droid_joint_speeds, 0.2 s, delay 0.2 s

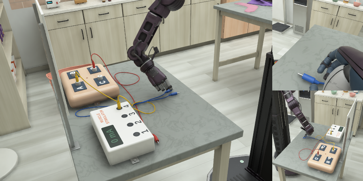R joints 57 40 -123 43 -18 70 75, 348 -266 33, -49 9 -86, 14 99 3, 13, tips 15 21 90, 15 58 91, 5 37 62, -8 33 55, -18 33 50. Torso joints 825. Base. Camera 879 560 582, -36 -79 -49, -89 46 -9

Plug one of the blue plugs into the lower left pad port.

[-0.17, -0.07, 0.07, -0.01, 0.07, -0.17, 0.00, 0.83, 0.000, 0.000, 0.000, 0.000, 0.000, 0.000, 0.000, 0.000, 0.000, 0.000, 0.000, 0.000, 0.000, 0.000, 0.000, 0.000, 0.000, 0.000, 0.00]
